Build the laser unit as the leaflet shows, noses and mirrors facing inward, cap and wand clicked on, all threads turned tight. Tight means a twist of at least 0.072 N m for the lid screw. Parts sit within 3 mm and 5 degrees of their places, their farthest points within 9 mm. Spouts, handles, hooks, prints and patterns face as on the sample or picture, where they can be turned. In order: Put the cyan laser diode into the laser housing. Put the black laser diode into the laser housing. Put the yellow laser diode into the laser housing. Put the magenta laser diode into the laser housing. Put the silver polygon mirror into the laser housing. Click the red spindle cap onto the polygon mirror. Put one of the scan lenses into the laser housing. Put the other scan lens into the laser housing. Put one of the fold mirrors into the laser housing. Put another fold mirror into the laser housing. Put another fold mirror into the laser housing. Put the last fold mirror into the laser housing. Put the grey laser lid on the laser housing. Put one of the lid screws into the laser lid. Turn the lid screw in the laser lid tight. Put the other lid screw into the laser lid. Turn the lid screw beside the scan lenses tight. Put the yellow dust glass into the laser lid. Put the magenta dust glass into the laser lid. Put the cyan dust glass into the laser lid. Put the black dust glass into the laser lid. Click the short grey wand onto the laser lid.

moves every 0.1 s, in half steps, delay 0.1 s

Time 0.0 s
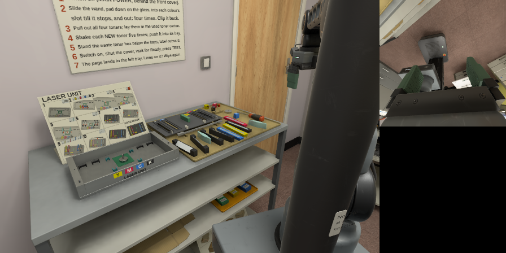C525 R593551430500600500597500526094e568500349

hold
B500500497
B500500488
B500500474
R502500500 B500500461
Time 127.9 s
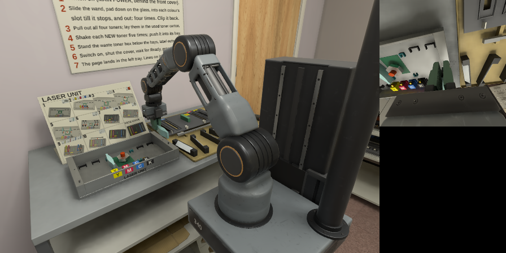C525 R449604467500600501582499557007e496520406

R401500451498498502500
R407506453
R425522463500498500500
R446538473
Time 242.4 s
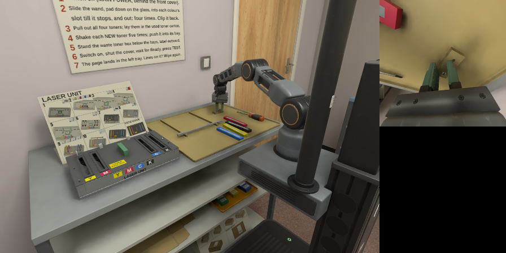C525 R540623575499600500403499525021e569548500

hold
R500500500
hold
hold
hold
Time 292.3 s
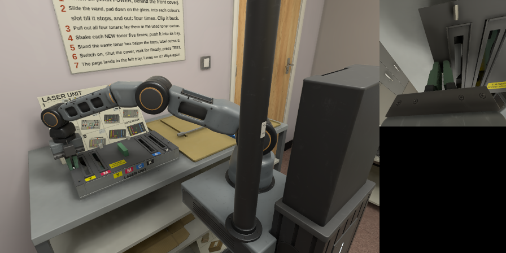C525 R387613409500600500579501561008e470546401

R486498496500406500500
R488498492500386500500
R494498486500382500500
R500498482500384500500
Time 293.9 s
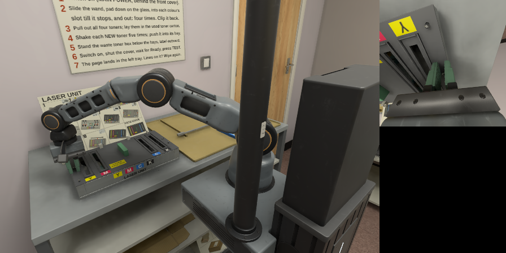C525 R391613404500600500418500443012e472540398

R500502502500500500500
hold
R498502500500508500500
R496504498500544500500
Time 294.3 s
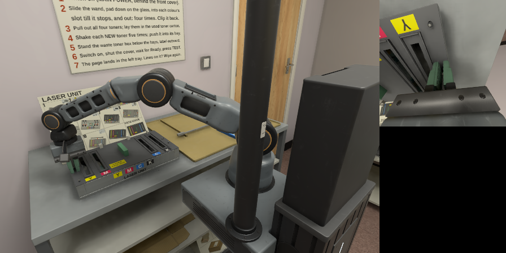C525 R391613404500600500418500443008e472540398

R492504498500584500500
R490504498500604500500
R488504500500608500500
R488504502500610500500
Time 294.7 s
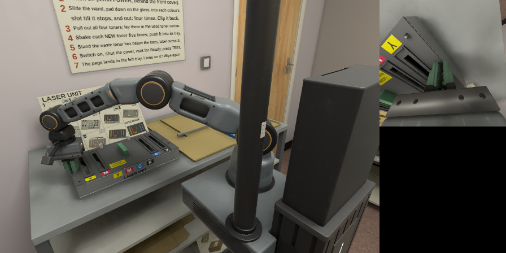C525 R389613404500600500400500500008e471543398

R488504502500610500500
R490504506500610502500
R490504508500608502500
R492504510500610500500
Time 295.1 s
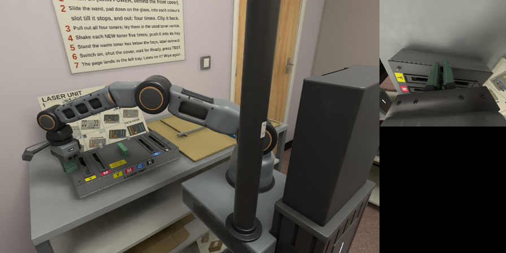C525 R387613405499600500430500572008e469546399

R494504510500610500500
R496504512500608500500
R500504512500608500500
R502504512500610500500
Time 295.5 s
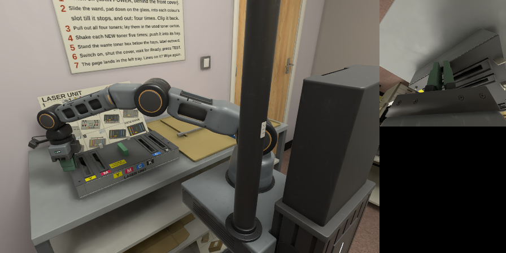C525 R386613407500600500503500600008e469548400

R504504512500604500500
R504502508500576500500
R502498504500544500500
R500498502500520500500
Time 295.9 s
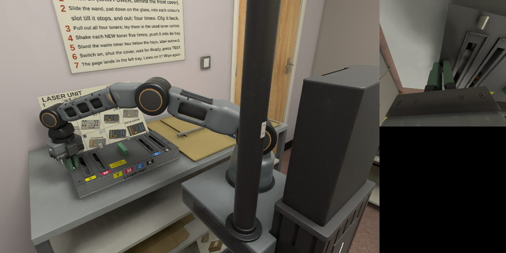C525 R387613408500600499562501578008e469547400

R500498502
hold
hold
R500498502500512500500
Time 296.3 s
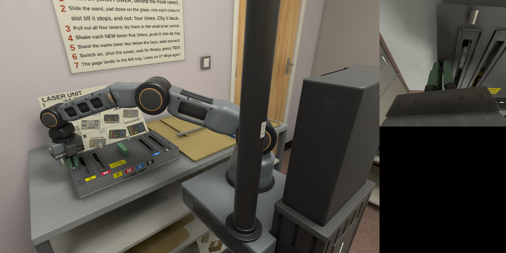C525 R387613408500600499566501575008e469547400

R500498502500522500500
R500498502500516500500
hold
hold
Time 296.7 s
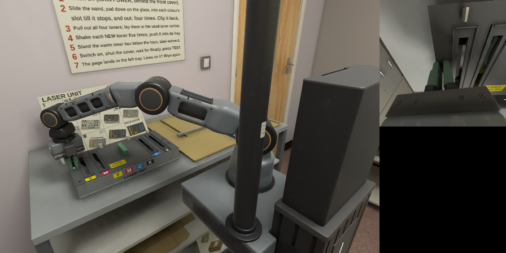C525 R387613409500600500573500568008e469547401

R502498502500512500500
R502498502500520500500
R502498502500516500500
hold
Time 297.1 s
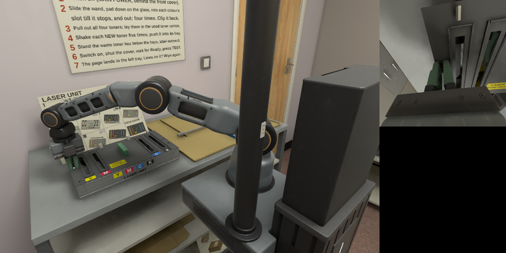C525 R387613409500600500579501561008e470546401

hold
R500498500500500500510
R500498500500500500503
hold
hold
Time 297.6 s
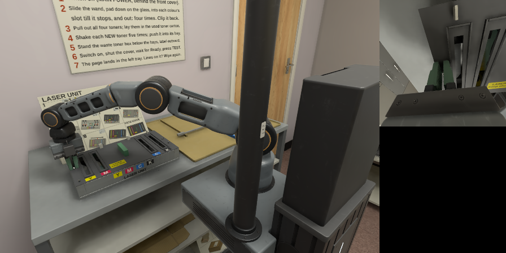C525 R387613409499600499580501560016e470546401

hold
hold
hold
hold
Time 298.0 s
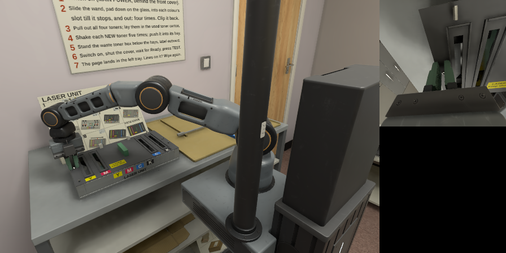C525 R387613409500600500580501560011e470546401

hold
R502484500
R504468502500500500527
R518456510
R536456519
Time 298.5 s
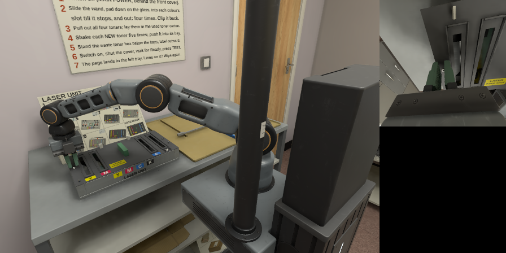C525 R388608409499600500580501560011e472542401

R562466531
R583484541500502500500
R593494547
R597498549
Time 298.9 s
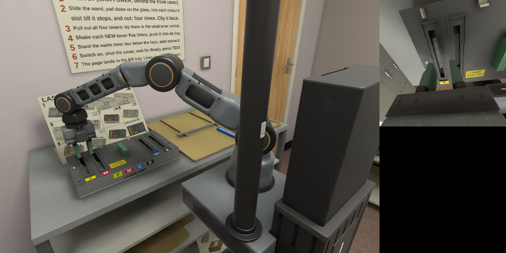C525 R402602417499600500580501559038e484524404

R599500551
R599500549500502498500
R599500549
R597500549500502498500
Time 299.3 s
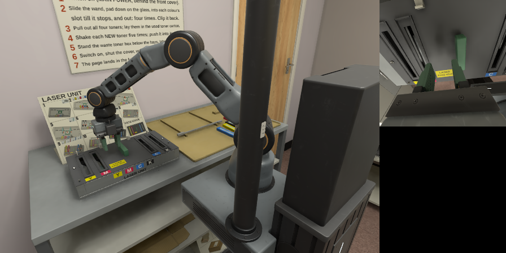C525 R424602428499600500581501559038e498512407

R597500551
R599500551500502500500
R597500549
R597500549502502498500
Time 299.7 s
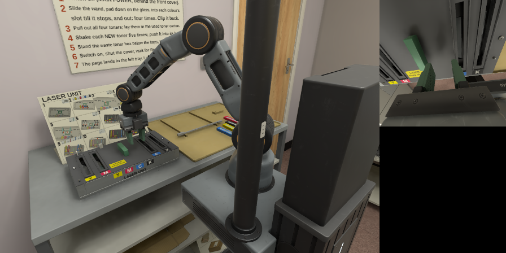C525 R445602439499600499582502558038e511505409

R597502551
R597500551500502498500
R597500551
R597500549
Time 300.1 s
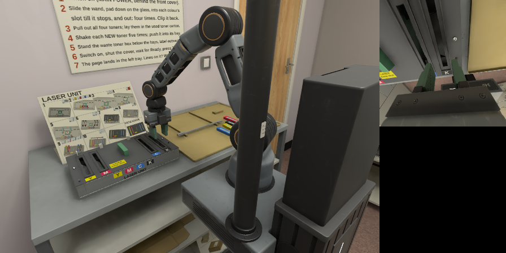C525 R466603450499600500583501556038e522501409

R597500549500502498500
R599500551
R597500553500502500500
R597500551
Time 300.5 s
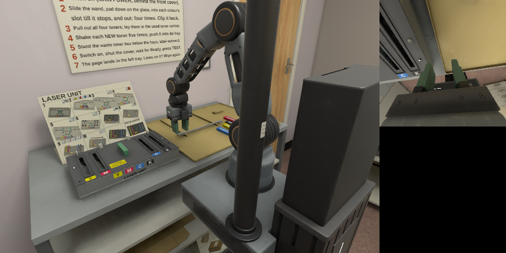C525 R488603460499600500583501556038e530500409

R597500551502502498500
R599500553
R597500553500502498500
R597500551
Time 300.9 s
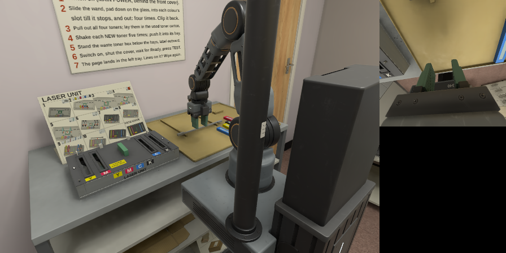C525 R509603471499600500584501554038e535500411

R597500551
R597500553500502498500
R599500553
R599500553
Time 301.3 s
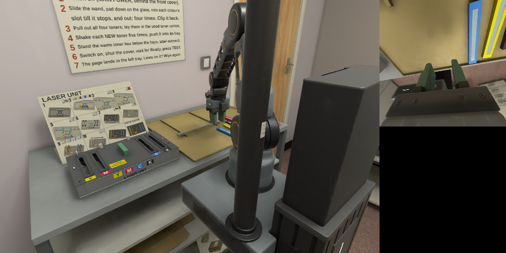C525 R530603482499600500585501553038e540501417

R597502553502502500500
R593506551
R577526541500502498500
R554544529
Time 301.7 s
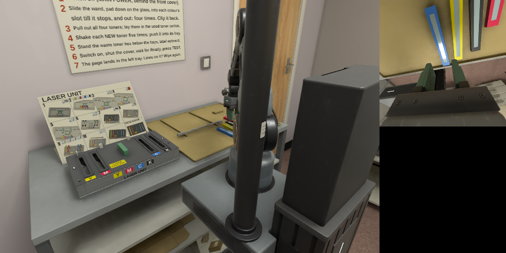C525 R550604492499600500585501552038e546504426

R530556520
R512558510
R502540502
R500516500
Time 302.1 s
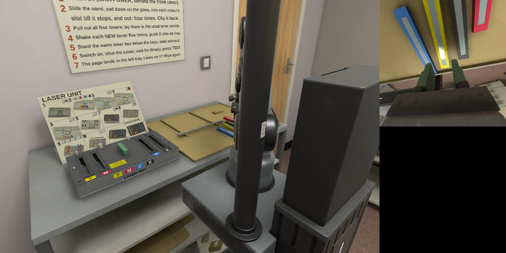C525 R556616495499600500585501552038e548509434

R500504500
hold
hold
hold
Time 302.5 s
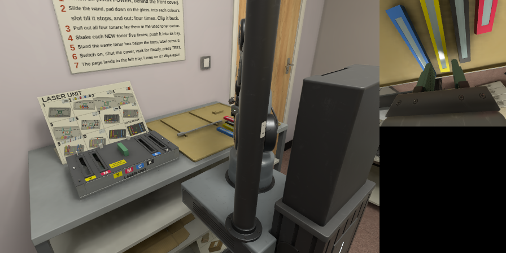C525 R556617495500600500585500552038e548509434

R500506502
R498516504
R498530504
R500540502
R500534500
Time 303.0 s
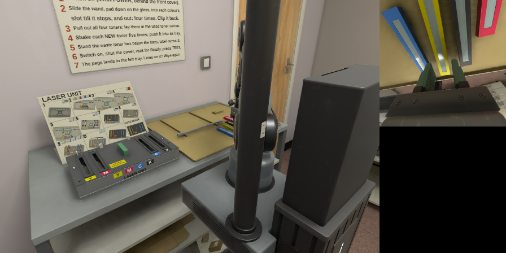C525 R556621496500600500585500552038e548512438

R500522500
R500510500
hold
hold
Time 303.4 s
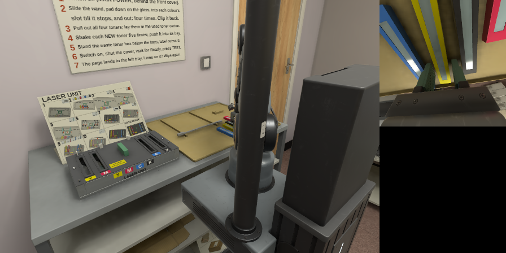C525 R556626496500600500585500552038e549513440

R500500498500500500492
hold
R500500500
hold
R500500500500500500492
R500500500500500500492
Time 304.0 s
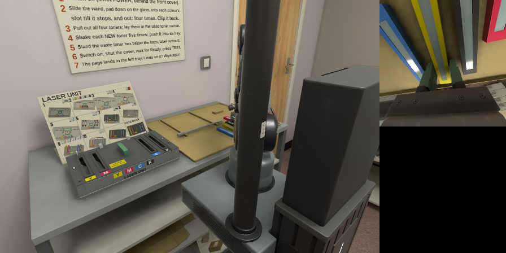C525 R556626496500600500585500552026e549513440

R500500500500500500492
hold
R500500500500500500492
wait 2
R500490500
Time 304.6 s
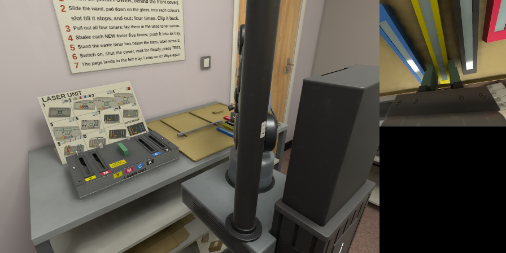C525 R556626496500600500585500552025e549513440

R500476500
R500450500
R498426500
R492412496
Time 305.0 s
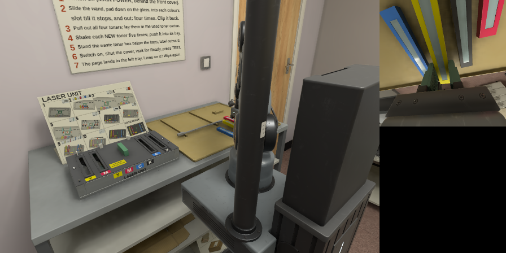C525 R556615496500600500585500552025e548509433

R482414488
R460438477
R435466463500498500500
R417486451
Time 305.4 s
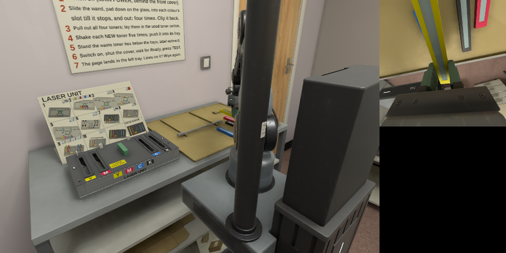C525 R547602491500600501585500552025e544503422

R409496445
R405500443
R403500443498498502500
R405500443
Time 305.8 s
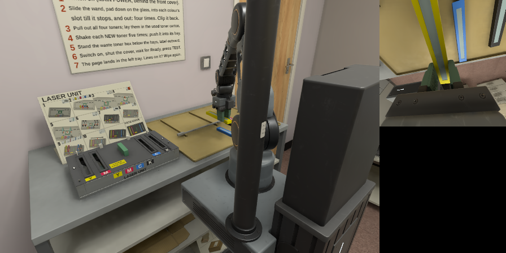C525 R527601478500600500585500553025e539500412

R405500443500498500500
R403500443
R403502443500498502500
R405502445
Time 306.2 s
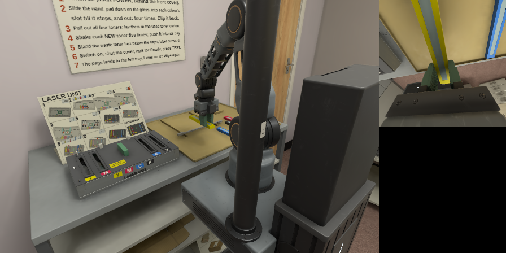C525 R506601466500600501584499554025e535499406

R405500443
R405500443500498502500
R401500443
R401500443
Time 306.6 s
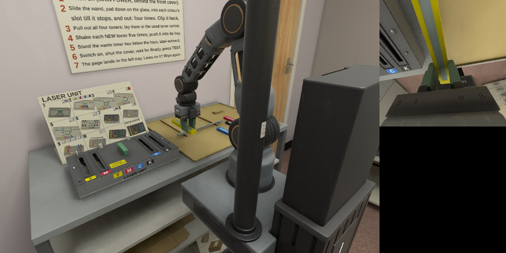C525 R486601453500600501583499555025e531499404

R403500443498498500500
R403502445
R403502445
R403500443500498502500
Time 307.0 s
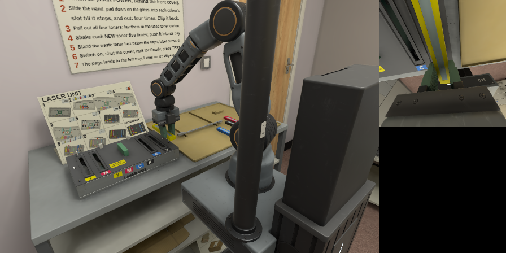C525 R465601441501600500583499556025e522501405

R403500443
R403502443
R401502443
R401502443500498502500
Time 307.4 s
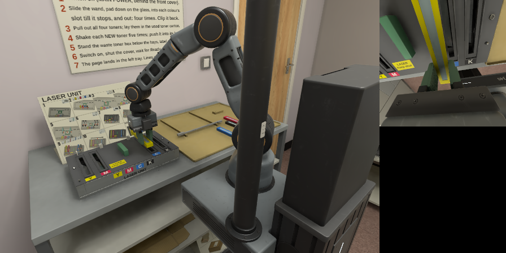C525 R444601428500600500582499557025e511505404

R403500443
R403500443498498502500
R401502443
R403502445500498500500
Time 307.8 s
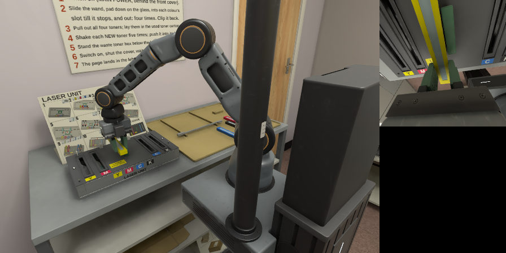C525 R423601416500600500582500558025e497512402

R405504445
R413512449500498502500
R429520459
R454530475
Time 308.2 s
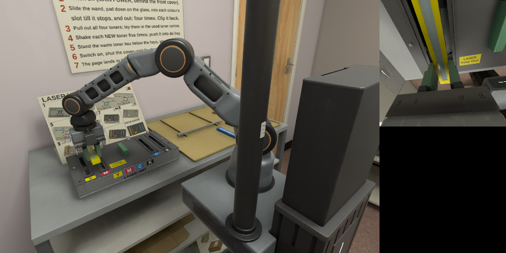C525 R405603405500600500581500559025e484523398

R476536488
R490526496
R498512500
hold
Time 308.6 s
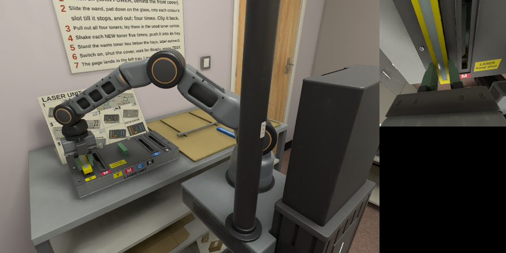C525 R402608403500600500581500559025e480527397

hold
R500500500
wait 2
R500502500
R500506502
R500512502
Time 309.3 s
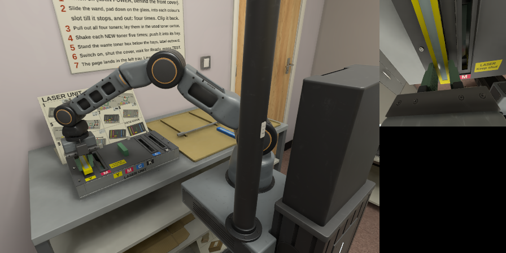C525 R402609403500600500581500559025e480527397

R500514502
R500512500
R500506500
R500502500
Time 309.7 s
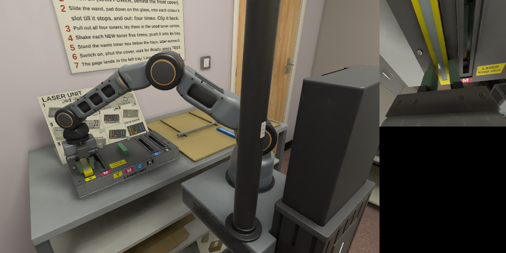C525 R402612403500600500581500559025e480528398

hold
hold
R500502500500500500510
R500502500500500500505
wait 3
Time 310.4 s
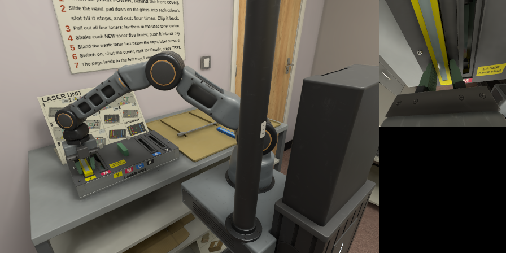C525 R402612403500600500581500559030e479529398

R500498500
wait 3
R500486502
R504470504500502500503
R518458516500510500500
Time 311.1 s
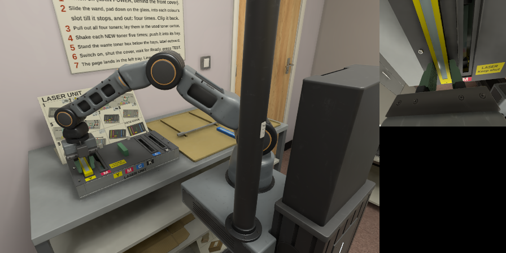C525 R402609403500600500581500558030e480527398

R534458531500520500500
R555472551500534500500
R571488565500544500500
R577496571500546500500
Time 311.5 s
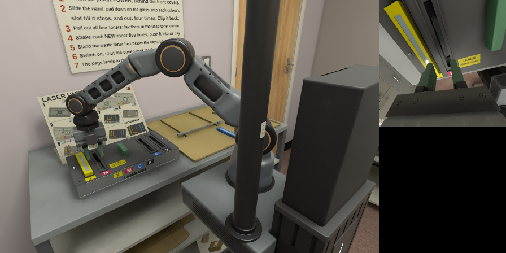C525 R413603414499600500593501538033e490518401

R579498573500548498500
R581500575500550498500
R579500575500548500500
R579500573500548500500
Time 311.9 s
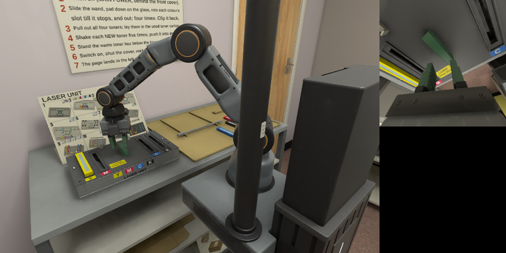C525 R430602430499600500600501502033e500511407

R581500575500550498500
R581500575502548498500
R579498575502548500500
R579498575500550500500
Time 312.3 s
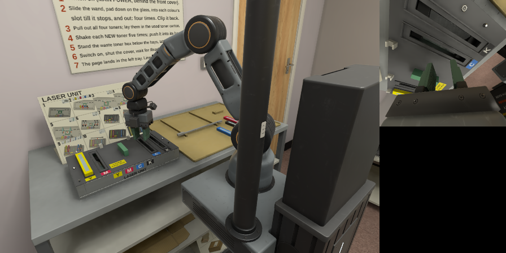C525 R448602446499600500594501465033e510506411

R579500575500548500500
R579500575500548498500
R581500575500548498500
R579500575502548500500
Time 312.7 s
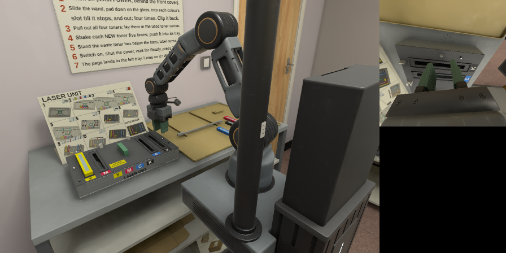C525 R465602463499600500575500434033e517505416

R579500575502550500500
R579500575500548498500
R579500575500548498500
R579500575500548500500
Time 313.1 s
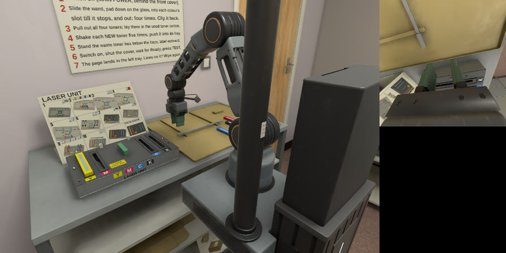C525 R483602479499600500545500411033e523505421

R579500577500548500500
R577500575502548498500
R579500575502548498500
R579500575500548500500
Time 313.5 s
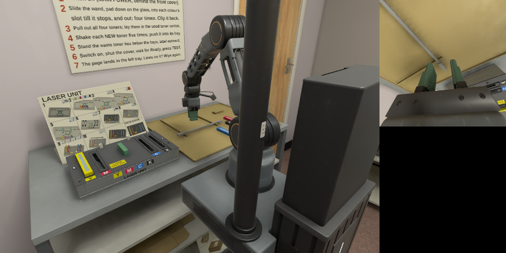C525 R500602495499600500510500400033e528507429

R579500577500550500500
R579500577500550498500
R581500577502548498500
R579500575502548500500
